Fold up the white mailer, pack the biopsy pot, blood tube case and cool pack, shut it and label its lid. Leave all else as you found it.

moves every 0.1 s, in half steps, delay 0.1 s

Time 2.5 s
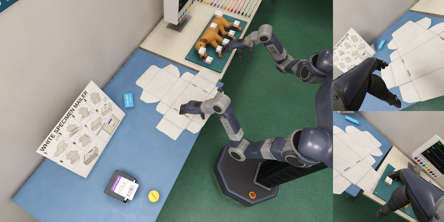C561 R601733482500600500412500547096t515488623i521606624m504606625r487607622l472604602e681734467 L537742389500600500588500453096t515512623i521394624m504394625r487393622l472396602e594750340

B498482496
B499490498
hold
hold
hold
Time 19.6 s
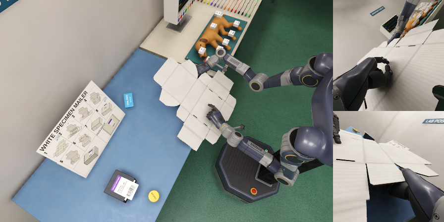C561 R548779468456586472427448455000t533578594i528609622m505540564r490538558l478537555e642753445 L567784405463579548530559425000t532426598i530390621m506460564r490462559l478462555e651766312

R500490497495502509500 L490508502477498471500i499504502
R501490496496502507500 L489510501476498470500t500497497
R499490494496502507500i501501499 L490518500474498471500t500496496i497506502
R498492496498502506500i501502499 L493528499469498475500i496506503
R505482494498496506500 L496530499471498482500
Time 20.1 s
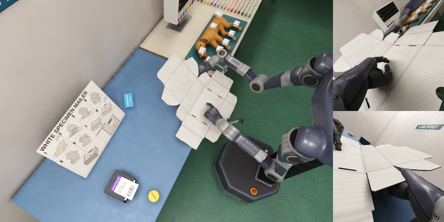C561 R548777467451581470430442458000t533578594i529608622m505540564r490538558l478537555e643754444 L566783405481591537540542418000t532423596i533386619m506460564r490462559l478462555e642769316

R519462490495486509500 L497528497478498489500i495509504
R534444484494476511500i500502499 Li494510505
R546434478495468509500t499501500 L501526498487498494500i494514506
R557436472495466506500 Li495517507
R562448465496466502500 Li495517507
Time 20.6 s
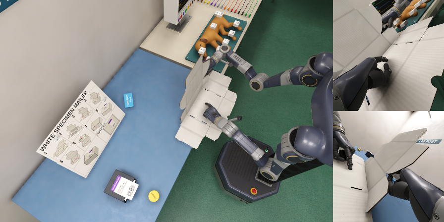C561 R556764463452576456445435449000t532578595i529611621m505540564r490538558l478537555e643753446 L566784405485594531542534416000t532421593i530381617m506460564r490462559l478462555e636770318

R569468461497472500500i500499500 Lt501502503i495519507
R574492457499482502500t501501498i500499501 Li496520507
R574518454500492500500 Lt501503504i496518507
R571534455498496499500t502500499 Lt501503504i496519507
R562542463 Lt501504504i496520507
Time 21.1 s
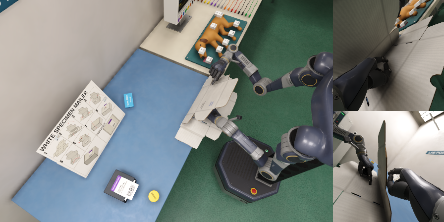C561 R576761451459574447455433441000t532579594i529610621m505540564r490538558l478537555e649759441 L566784406486594530542533416000t532420593i529383619m506460564r490462559l478462555e635770318

R547542471 Lt501504504i496524507
R532532480 Lt501504504i496525507
R515516489t502498502i500501499 Lt501504504i496525507
Lt501504504
Rt501497503i503497501 Lt501504505i496525507
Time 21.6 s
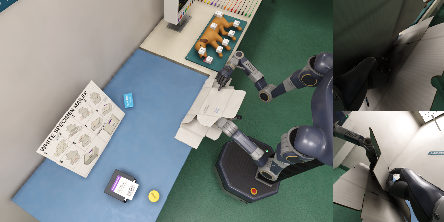C561 R585768446459574446455433442000t533580592i526614620m505540564r490538558l478537555e658765433 L566784406486594531542534416000t532421593i529385619m506460564r490462559l478462555e636770318

Rt501497503i503495502 Li495526507
R498502496i503494502 Lt501505505i495527507
R483488504t501497503i504493502 Li495528507
R465472518t500497503i504493503 Li495529507
R442460533i503494502 Li495530507
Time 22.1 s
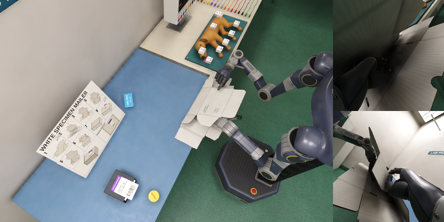C561 R583766447460574446455433441000t534578594i529610621m505540564r490538558l478537555e657765434 L566783406485594531542534416000t533422595i529386620m506460564r490462559l478462555e635770318

R427456541i501499500 Li495530506
R419472545503508500500i499502499 Li495530506
R416494545503516500500i499504499 L503528490t501503503i495531506
R421522539504526498500t499500500
R428548534505536497500t499501500 Lt501502502i495531506
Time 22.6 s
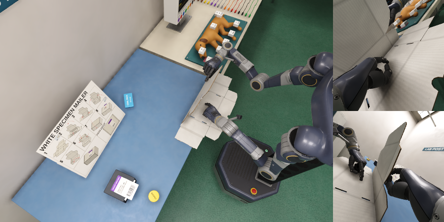C561 R560762461456575451448434445000t533576596i529610621m505540564r490538558l478537555e643753447 L566783406485594531542534416000t533423596i529388620m506460564r490462559l478462555e635770318

R438566532508540494500 Li495532506
R449574533512540489500t500500501
R490560544513532485500t501496505
R537534562511522483500t501491510 Lt501501501i496532505
R563512575509514486500t501489511 Lt500501501
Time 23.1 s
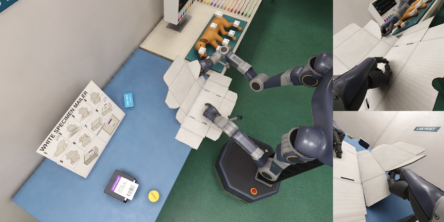C561 R552773472452583471428444459000t532584587i528610621m505540564r490538558l478537555e643754445 L566783406485594531542535416000t534423596i529389621m506460564r490462559l478462555e636770318

R562490576508512491500t500493507
R552486563508510491500t500499502 Lt499500500i496532505
R540488546506508492500t500501499
R522494523504504495500t500502498 Lt499499499
Li496531505
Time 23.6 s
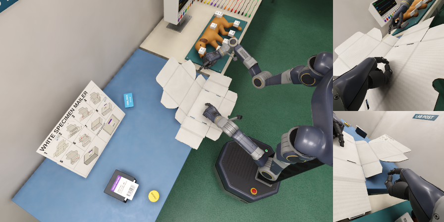C561 R566772490457588480420452463000t533577595i529610621m505540564r490538558l478537555e648754451 L566783406485594532542535416000t533423596i529390621m506460564r490462559l478462555e636770318

hold
R498500499 Lt500499499i496530506
hold
R498502499
R503522500498496506500
R504544498494492513500
R491548482491486514500
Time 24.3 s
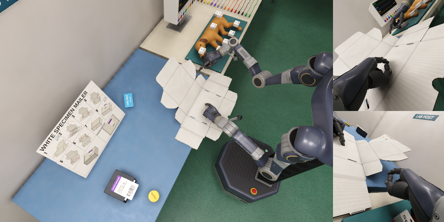C561 R567775490455586478422450462000t533578595i529610621m505540564r490538558l478537555e649754451 L566783406485594532542535416000t533422595i529389621m506460564r490462559l478462555e636770318

R478534461491482514500
R494510451495486509500
R524488452499492504500 Li496531505
R542474452500494500500
R545464452501498498500
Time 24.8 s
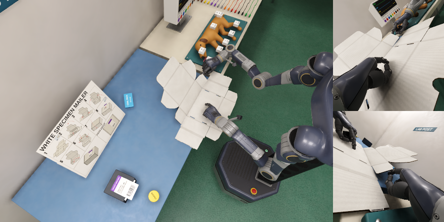C561 R567780481451581469432441456000t533578595i529610621m505540564r490538558l478537555e649756448 L566783406485594532542535416000t533422595i529389621m506460564r490462559l478462555e636770318

R527460445503500497500 Li496531505
R505460437502500494500i500501500
R482466434505500491500
R462476436509502486500i500502499
R449494443511502483500i501502499
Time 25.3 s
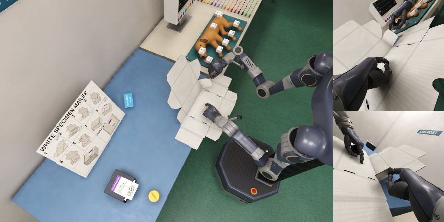C561 R572770466454584471429446455000t533578595i528608622m505540564r490538558l478537555e655763437 L566783406485594532542535417000t533422595i529390621m506460564r490462559l478462555e636770318

R441510452512502482500
R445524466511504483500i501503499
R458530479507502488500
R476522491
hold
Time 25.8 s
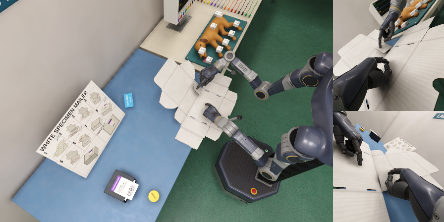C561 R558774455468592480421462452000t533578595i529611621m505540564r490538558l478537555e650761436 L566783406485594532542535417000t533422595i529390621m506460564r490462559l478462555e636770318

Ri500500499
hold
Ri500499500
hold
R498500499
R497502497
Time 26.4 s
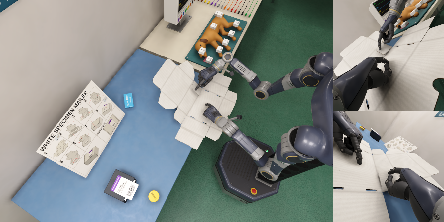C561 R558775455468593480421462452000t533578595i529611620m505540564r490538558l478537555e650761436 L566783406485594532542535417000t533422595i529390621m506460564r490462559l478462555e636770318

Ri499498501
R498500499
hold
Ri499498501
R510492503499500502500
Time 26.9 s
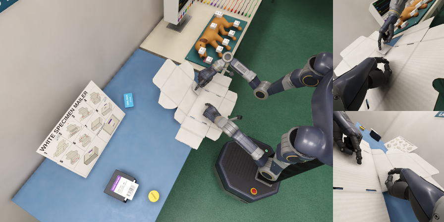C561 R557775455468593480421462452000t533578595i529610621m505540564r490538558l478537555e649761436 L566783406485594532542535417000t533422595i529390621m506460564r490462559l478462555e636770318

R531476513496500507500
R554470529490498515500
R571482553484496523500
R582492557485494521500i500501500
R594492540491492514500
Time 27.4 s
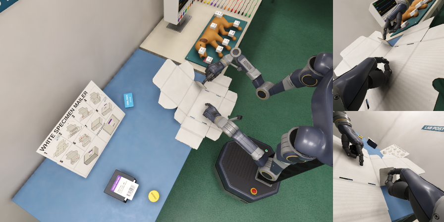C561 R570770463456585472428448454000t533578595i528609622m505540564r490538558l478537555e654763436 L566783406485594532542535417000t533422595i529390621m506460564r490462559l478462555e636770318

R602488521498490506500
R606490509499490502500
R605504501496492502500
R600528492492492506500
R590546485491494511500
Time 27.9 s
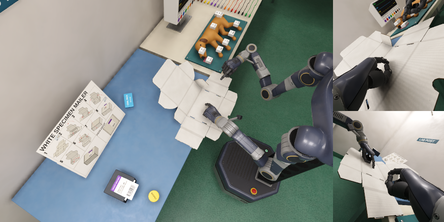C561 R598769468452581465435441452000t533578595i528610622m505540564r490538558l478537555e663766435 L566783406485594532542535417000t533422595i529390621m506460564r490462559l478462555e636770318

R575550484491496511500
R565550484491496508500e542510477
R559556481491496508500e554508485
R555564480492496509500e555506486
R539568475494498508500e545504486
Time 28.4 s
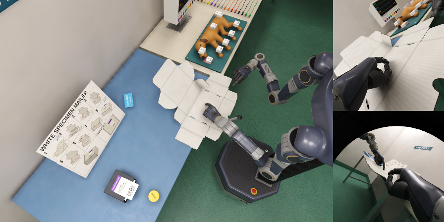C561 R618784463446572457444431455000t533578595i528610622m505540564r490538558l478537555e674769428 L566783406485594532542535417000t533422595i529390621m506460564r490462559l478462555e636770318

R508570465e525504479
R480554458
R470512455501498498500
R472468462503498497500 Li497530506
R481436479505498494500
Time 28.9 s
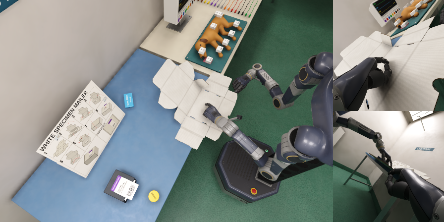C561 R616793452445570455446429455000t533578595i528610622m505540564r490538558l478537555e680770420 L566783406485594532542535417000t533422595i529390621m506460564r490462559l478462555e636770318

R486422489508498491500
R482422478509498489500i501501499
R476432460511494486500
R471452440517488483500 Li496531505
R467476429521482478500i501503499
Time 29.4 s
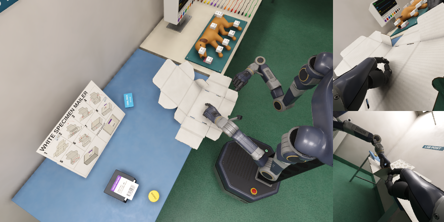C561 R612776446455580460441440447000t533578595i528608622m505540564r490538558l478537555e680770418 L566783406485594532543535417000t533422595i529389621m506460564r490462559l478462555e636770318

R463502431525478476500i501503499 Li495531505
R462524443525478479500
R465538461518482484500i501502499
R473538476512488489500 Li496531505
R486520489507494495500
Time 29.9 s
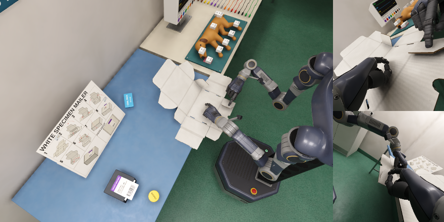C561 R603781432478593471443464426000t533578595i529611621m505540564r490538558l478537555e679770422 L566783406485594532542535417000t533422595i529390621m506460564r490462559l478462555e636770318

hold
Ri499499501 Li496531505
hold
R505494504499504502500
R517474514491510508500i499498501
R530454527484514513500 L502526491
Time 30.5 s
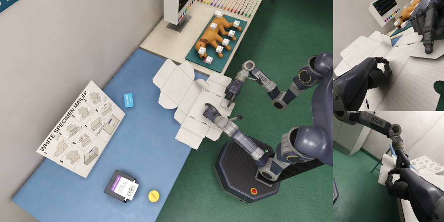C561 R603781431479594472443465426000t533578595i529612621m505540564r490538558l478537555e679770422 L566783406485594532542535417000t533422595i529390621m506460564r490462559l478462555e636770318

R537438540483518514500 L504516493
R526428544488516511500i500499500 L504506493
R493424531501508498500 L502498494
R459428515514504486500e481482593 L497486487i497526503
R436444502522504477500i500501500 L490462468493504496500i497523501
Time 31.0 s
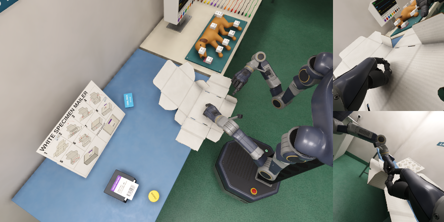C561 R607764441467588467438453437000t533578595i528609622m505540564r490538558l478537555e678770426 L566781406486594530543533416000t533422595i527401624m506460564r490462559l478462555e634770318

R424460495526504472500 L484450443498508499500i498514501
R419474488526504475500 L483464414506518502500i501492500
R422490485523506478500 L482486392510526503500i503480498
R428510477520506482500 L483494385515528504500i503480497
R433528474516504487500 L483496385516530503500
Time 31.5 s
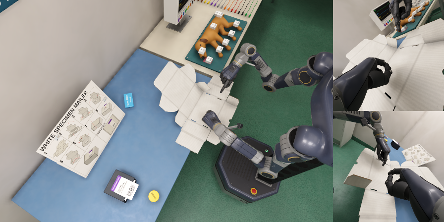C561 R588755441489599488428484433000t533578595i529610622m505540564r490538558l478537555e664760451 L562773388489594534532535412000t533423595i526409626m506460564r490462559l478462555e635770320

R442540473510504490500 L485498386516530503500i502489497
R452550473508504494500 L484498394515528504500
R467560481505502497500 L487498412512524505500
R482564488503500497500 L491498436509516502500
R494566495 L497498469503508500500
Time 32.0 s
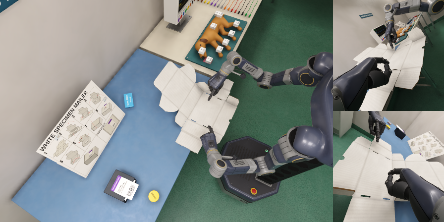C561 R573766435498600498425497434000t533578595i529610622m505540564r490538558l478537555e656757451 L558772360496587549507549413000t533422595i529391622m506460564r490462559l478462555e626770322

R502560501
R508544512 L502500501
R511526515
R508518509i499496501
hold
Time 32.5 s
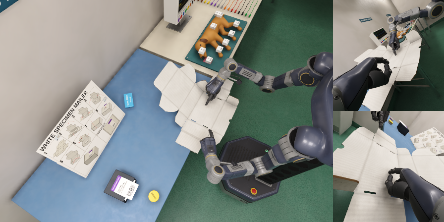C561 R573779435497600498425496434000t533578595i530616619m505540564r490538558l478537555e660761447 L557771356497586550504550414000t533422595i529390622m506460564r490462559l478462555e623770322

hold
Ri498489505
Ri498488505
Ri497487505
Ri497487505 L500500500
Ri497486506
Ri497485506 L502500501
Ri496484506
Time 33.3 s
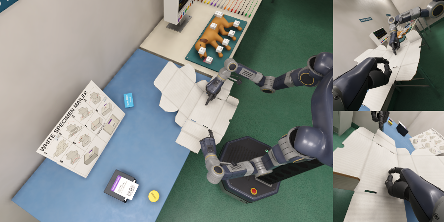C561 R573779435496600496425495434000t533578595i530616619m505540564r490538558l478537555e661761446 L557771356498587550505550414000t533422595i529390622m506460564r490462559l478462555e623770322

Ri497485505 L502500501
Ri496485505 L500502500
Ri497484505 L501514483507506501500
Ri496483505 L502530460516510500500
L501534454517512498500
L499528463514510499500
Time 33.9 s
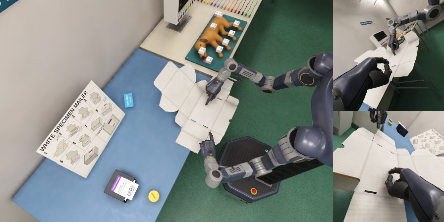C561 R573779435496600496425494434000t533578595i530615619m505540564r490538558l478537555e661761446 L557775352500583555501555417000t533422595i529390622m506460564r490462559l478462555e622770321

Ri497483506 L500524469513508500500e485498480
Ri497482506 L501524470513510500500e491498464
L503524468513510500500e494496454
Ri496480506 L503542468513508500500e494494454
Ri496479506 L506570471514510499500e491492457
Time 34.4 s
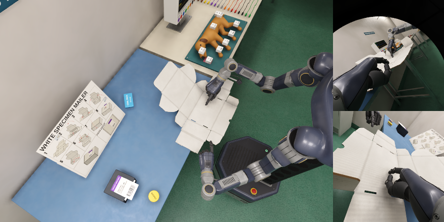C561 R573779435496600496425494434000t533578595i529614619m505540564r490538558l478537555e661761446 L557782343506575566494566425000t533422595i529390622m506460564r490462559l478462555e619770314

Ri496478506 L512574495511508499500e496494471
R505514507 L519556531e513502500
Ri497478506 L523518547
Ri497478506 L520476542494502501500
Ri497477506 L511446527492502501500
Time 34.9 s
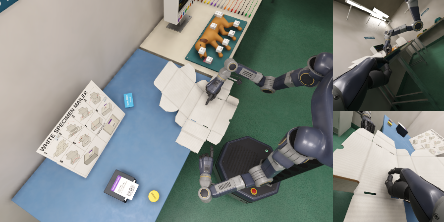C561 R573778435496600496425494434000t533578595i529612620m505540564r490538558l478537555e661761446 L561796345510569571491572431000t533422595i529390622m506460564r490462559l478462555e621769311

Ri496476506 L505428519492502501500
L508424522489502501500i500499499
L517430532486504501500
L529444547482508503500
Ri497478505 L540464559475514505500
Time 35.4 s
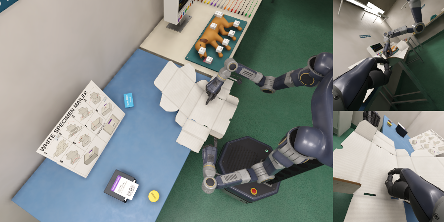C561 R573778435495600495425493434000t533578595i528610621m505540564r490538558l478537555e661761446 L564779352510577563488564424000t533422595i529392622m506460564r490462559l478462555e624770314

L542488563468520507500i500498499
L535512565467522509500
L524528559472522508500
L512538546479516506500i501500500
L504532529488510505500
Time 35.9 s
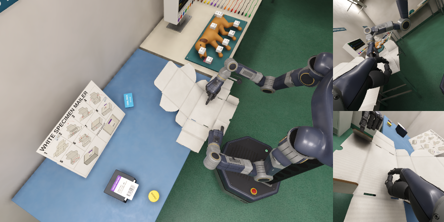C561 R573778435495600495425493434000t533578595i529610621m505540564r490538558l478537555e661761446 L573779368514592536468538413000t533422595i528390621m506460564r490462559l478462555e622770315

L503516513
Ri497479505 L500504503499500502500i500500501
hold
hold
L501478483510490498500
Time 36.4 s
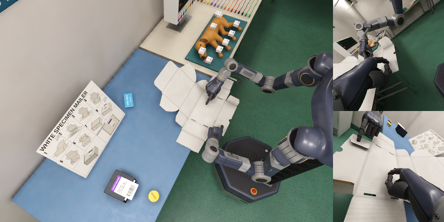C561 R573778435495600495425493434000t533578595i529610622m505540564r490538558l478537555e661761446 L573782371513594532465535413000t533422595i529390622m506460564r490462559l478462555e622770314

L498458462521482494500i500499500
L480464439532474490500i500501500
L457478429537470489500i500501500
L431484446525478495500e470494467
L408484474506486499500
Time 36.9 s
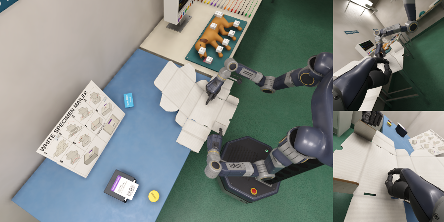C561 R573778435495600495425493434000t533578595i529610621m505540564r490538558l478537555e661761446 L568775360511583554484555418000t533422595i529390622m506460564r490462559l478462555e626770316

L396484487494490501500
L394484496492492501500
L396490507493492502500
L398502517493490502500
L402516528496486502500
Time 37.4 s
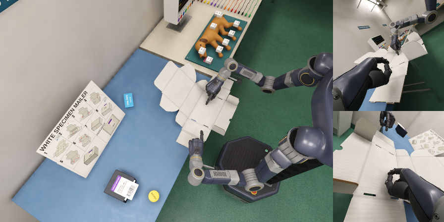C561 R573778435495600495425493434000t533578595i529609622m505540564r490538558l478537555e661761446 L538771356506584554493554416000t533422595i529390622m506460564r490462559l478462555e599762302

L406528539500484503500
L409532545502486501500
L411534546502486501500e438466516
Ri497480504 L423532553
L443530560
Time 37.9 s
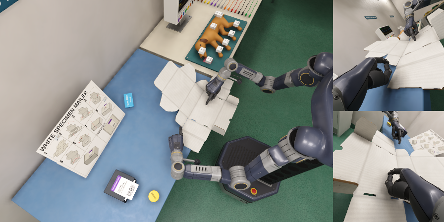C561 R573778435495600495425493434000t533578595i529609622m505540564r490538558l478537555e661761446 L514778365500584555502555416000t533422595i529390622m506460564r490462559l478462555e586755305

L487516560502506501500
L529502547503512503500
L555484514505508504500
L567468491504504501500
L565456496
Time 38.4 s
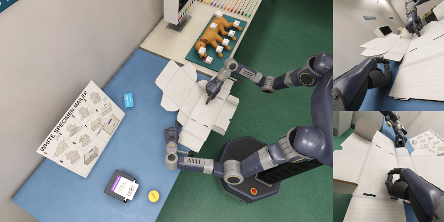C561 R573778435495600495425493434000t533578595i529609621m505540564r490538558l478537555e661761446 L513780376501582557498557418000t533422595i528391622m506460564r490462559l478462555e582753310

Ri497481505 L560452518496500499500
L552458547490500500500
Ri497482505 L541470567484500500500i501499499e505504507
L529490578479498501500i501498499e490496510
L517512581476496501500i501497498
